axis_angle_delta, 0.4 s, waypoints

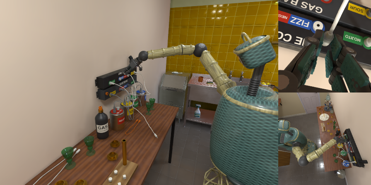R 974 -259 494, 74 3 -67, -4 100 0, 15. Base. Camera 256 916 804, 42 -84 -35, -89 -45 1

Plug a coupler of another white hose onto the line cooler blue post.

position: 2.1 -0.2 -0.3; rotation: -0.44 -0.70 -0.57 0.5; gripper: 0.0
base: 0.0 0.0 0.0
